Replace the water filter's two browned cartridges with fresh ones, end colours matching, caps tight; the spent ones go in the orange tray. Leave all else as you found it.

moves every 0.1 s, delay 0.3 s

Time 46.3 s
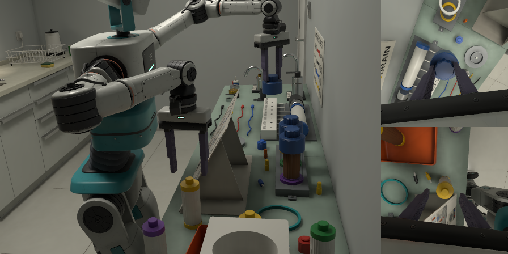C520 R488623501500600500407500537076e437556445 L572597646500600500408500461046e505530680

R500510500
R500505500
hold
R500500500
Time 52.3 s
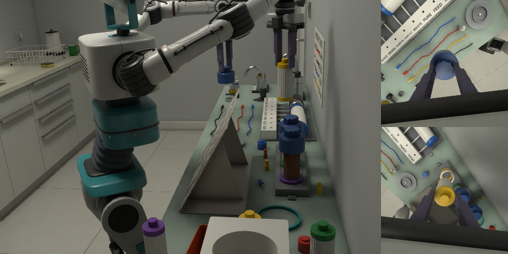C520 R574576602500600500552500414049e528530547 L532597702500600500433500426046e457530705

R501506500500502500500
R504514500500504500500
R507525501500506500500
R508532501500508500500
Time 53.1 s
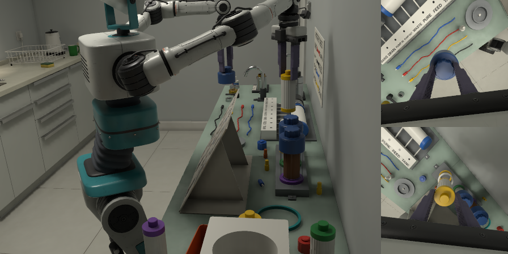C520 R577588602500600500542500409049e530535545 L532598702500600500433500426046e457530704

hold
R500499500
R500499500
hold
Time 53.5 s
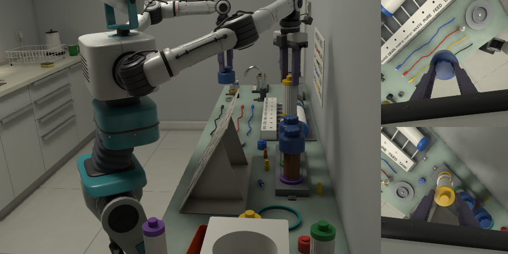C520 R578592602500600500540500408049e530537545 L532597702500600500433500426046e457530704

R500502500
R500505500
R500508499
R500510499
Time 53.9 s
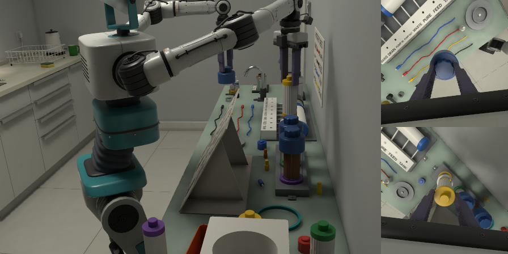C520 R578592602500600500540500408049e530537545 L532598702500600500433500426046e457530704

R500510500
R500512500
R500519500
R500528500
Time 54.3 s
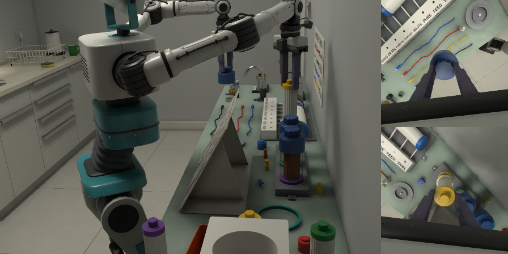C520 R578596602500600500540500408049e531539544 L532598702500600500433500426046e457530704

R500533500
R500534500
R500534499
R500533499
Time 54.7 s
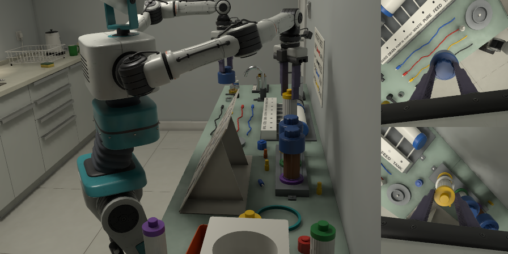C520 R578606602500600500540500408049e532543543 L532598702500600500433500426046e457530704

R500527500
R500520500
R500513500
R500508500500500500522
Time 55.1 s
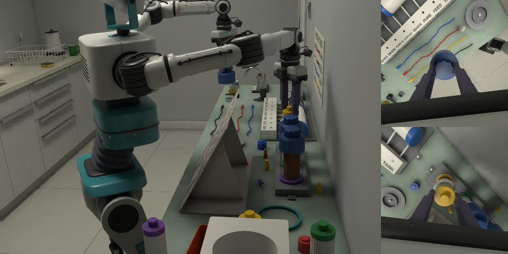C520 R578621601500600500540500408049e534550541 L532598702500600500433500426046e457530704

hold
hold
hold
hold
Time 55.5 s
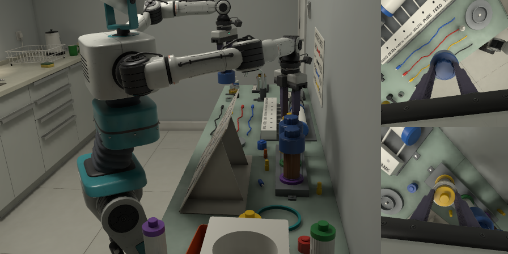C520 R579625601500600500540500408049e534553541 L532597702500600500433500426046e457530704

hold
hold
hold
hold
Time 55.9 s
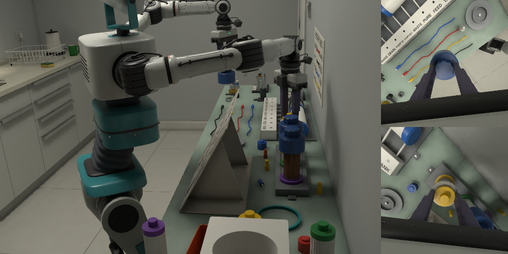C520 R579625601500600500540500408049e534553541 L532597702500600500433500426046e457530704

hold
R500489500
R500477499500500499500
R502468493501500497500
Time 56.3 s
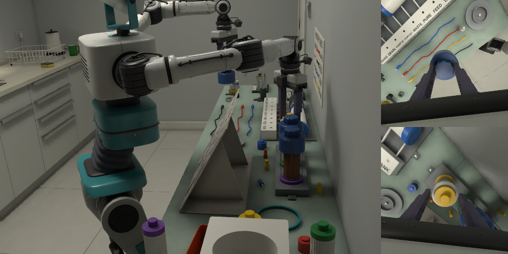C520 R578626602500600500540500408071e534553541 L532598702500600500433500426046e457530704

R504464485502500494500e499477474
R508468473504501490500e497477454
R510476464506501487500
R509485466506500488500
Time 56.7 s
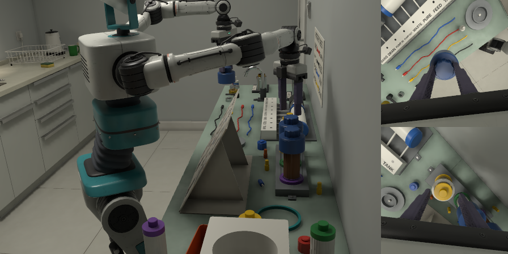C520 R579617600502600501540500408071e534549538 L532598702500600500433500426046e457530704

R507490475505500491500
R503495488
R501498497500500499500
hold
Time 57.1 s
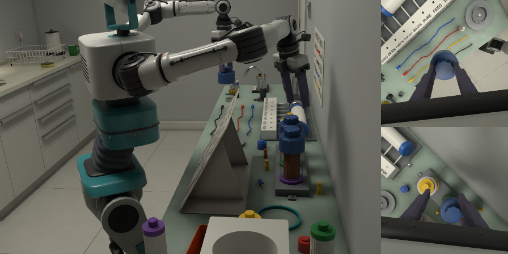C520 R583606585522597509539500408071e531542516 L532597702500600500432500426046e457530704

hold
B500500499
B500500493
B500500483
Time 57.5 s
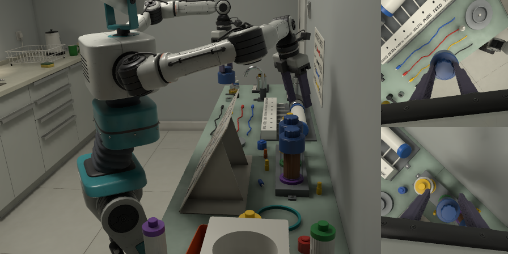C520 R583605584524597510539500408071e530542511 L532598702500600500433500426046e457530704

B500500471
R500500498 L501499498 B500500459
B500500449
L501500499 B500500441
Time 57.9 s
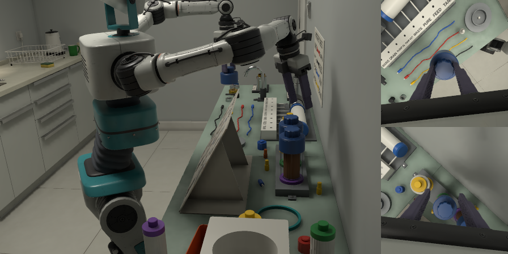C520 R583605578524597509535499406071e528542509 L536598698500600500430500429046e460530704

R500500499 B500500434
L500500499 B500500429
B500500426
L500499499 B500500425
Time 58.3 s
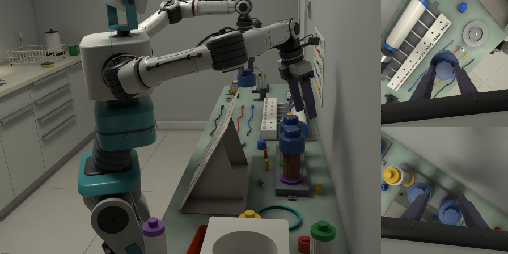C520 R580605552525597505520500402071e516542494 L554598678500600500419500441046e478530697

B500500426
B500500429
B500500434
L500500501 B500500441
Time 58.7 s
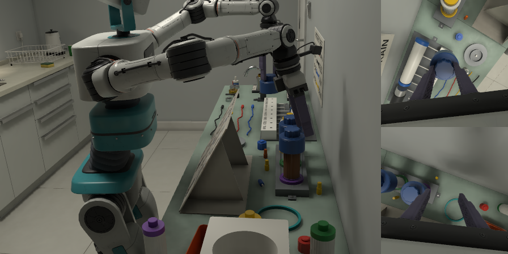C520 R568605517526597499497500400071e493542476 L572597646500600500408500461046e502530682

B500500449
B500500459
L500500501 B500500470
R501500501 B500500482
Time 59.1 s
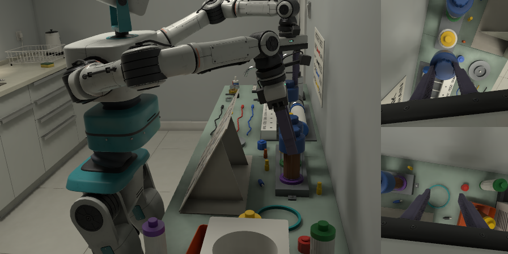C520 R554605493525597494479500402071e470542464 L581597619500600500402500478046e521530664

L500500502
R501500502
hold
hold
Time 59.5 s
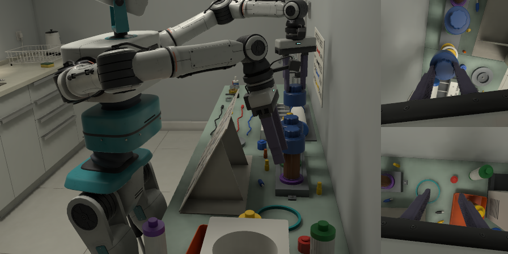C520 R545605481525597492469500405071e458542461 L583598603500600500401500488046e528530654

hold
R500500500 L492496495500503500500
L486492491500506500500
L489493493
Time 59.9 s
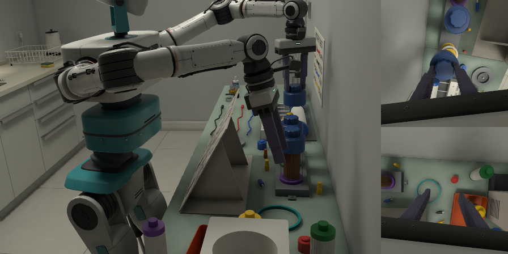C520 R545605481524597492470500405071e458542461 L583598604500600500401500488046e528530655

hold
hold
hold
L499508500
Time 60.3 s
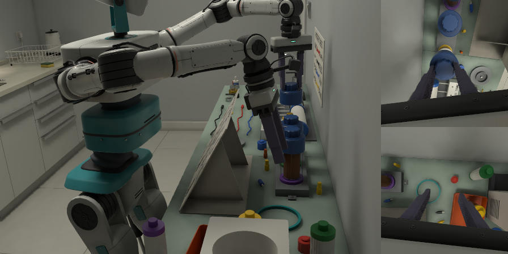C520 R545605481525597492470500405071e458542461 L579595601500600500400500493046e527529656

L499517500
L499527501
L499532501500501500500
L499529500
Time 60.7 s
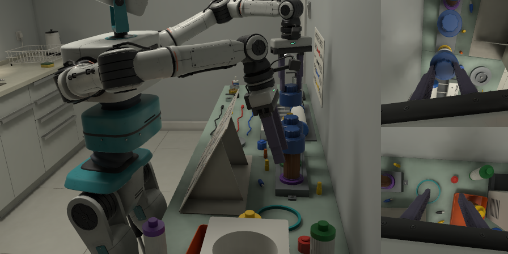C520 R545605481525597492470500405071e458542461 L579597601500600500400500493046e527530656

L500522499e502505500
L500515500
L500510500
L500506500
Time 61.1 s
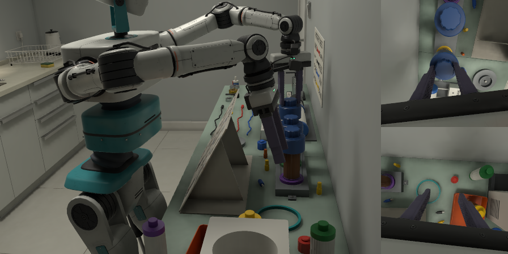C520 R545605481524597492470500405071e458542461 L579610602500600500400500494046e529535657

L500504501
hold
hold
hold
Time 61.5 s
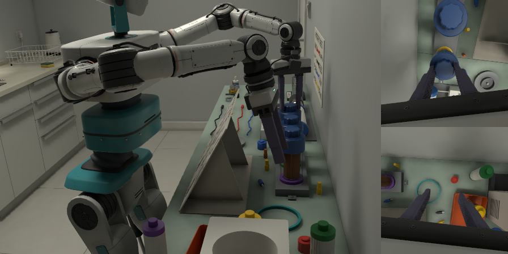C520 R545605481524597492470500405071e458542461 L579614602500600500400500494047e529536657

L500502500500523500500
L500502500500546500500
L500502500500554500500e501506502
L500502500500555500500
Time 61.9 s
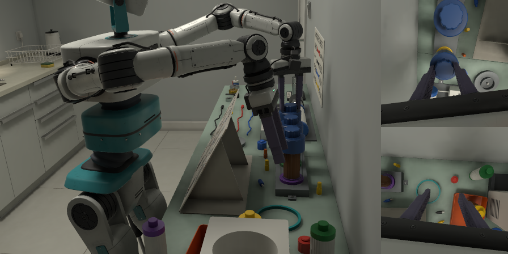C520 R545605481525597492470500405071e458542461 L579614602500600500400500499046e529536657

L500502500500556500500e500504502
L500502500500556500500
L499502500500555500500
L499502500500555500500e501505502
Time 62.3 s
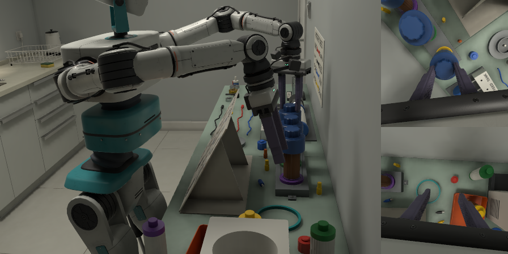C520 R545605481525597492469500405071e458542461 L579615602500600500430500571046e530539658

L499502500500556500500
L499502501500556500500e500503502
L499502501500555500500
L499502501500555500500
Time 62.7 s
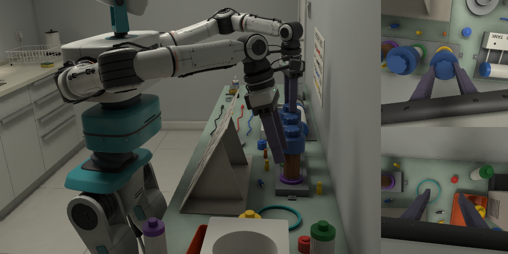C520 R545605481525597492470500405071e458542461 L579615601500600500506500600046e530541658

L499501501500556500500e500503502
L500501501500556500500
L500501501500555500500
L500501501500555500500e500504502
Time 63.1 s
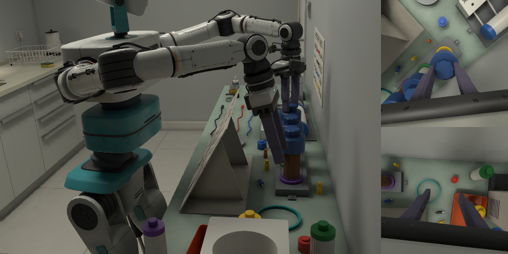C520 R545605481524597492470500405071e458542461 L579615601500600500578500562046e531543659

L500501501500555500500
L500501501500555500500
L500501501500555500500e500504502
L500501501500551500510
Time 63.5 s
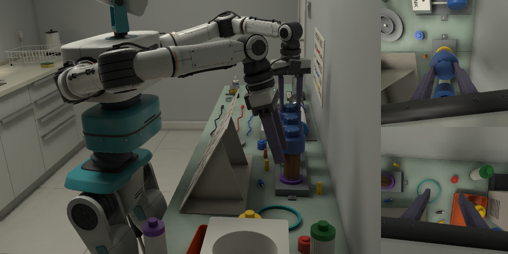C520 R545605481525597492470500405071e458542461 L579615601500600500598500482046e531544659

L500501501500531500500
L500501501500511500500
hold
L500499499500496500500
